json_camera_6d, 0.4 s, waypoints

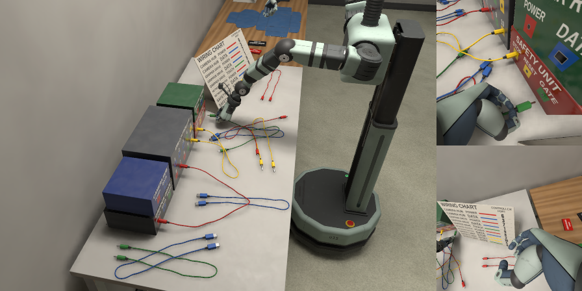R 263 -659 1869, -7 95 -30, -55 21 81, 14, tips 14 20 90, 14 58 91, 5 37 62, -8 34 56. L -6 -138 1767, -49 16 86, 17 -94 28, 0, tips 15 -30 90, 16 -44 92, 5 -38 53, -9 -36 47. Base. Camera 1867, -1 -76 -65
{"right": {"position": [0.263, -0.659, 1.869], "rotation": [-0.831, -0.218, -0.512, -0.553, 0.213, 0.806], "gripper": 0.014, "thumb": [0.014, 0.020, 0.090], "index": [0.014, 0.058, 0.091], "middle": [0.005, 0.037, 0.062], "ring": [-0.008, 0.034, 0.056]}, "left": {"position": [-0.006, -0.138, 1.767], "rotation": [-0.855, -0.284, -0.434, 0.171, -0.945, 0.280], "gripper": 0.000, "thumb": [0.015, -0.030, 0.090], "index": [0.016, -0.044, 0.092], "middle": [0.005, -0.038, 0.053], "ring": [-0.009, -0.036, 0.047]}, "base": [0.000, 0.000, 0.000]}

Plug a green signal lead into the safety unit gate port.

{"right": {"position": [0.263, -0.658, 1.869], "rotation": [-0.831, -0.217, -0.512, -0.552, 0.212, 0.806], "gripper": 0.015, "thumb": [0.014, 0.020, 0.090], "index": [0.014, 0.058, 0.092], "middle": [0.006, 0.036, 0.063], "ring": [-0.008, 0.034, 0.056]}, "left": {"position": [-0.011, -0.139, 1.765], "rotation": [-0.801, -0.285, -0.527, 0.150, -0.947, 0.284], "gripper": 0.000, "thumb": [0.015, -0.035, 0.088], "index": [0.017, -0.039, 0.089], "middle": [0.005, -0.038, 0.053], "ring": [-0.009, -0.036, 0.047]}, "base": [0.000, -0.001, 0.000]}
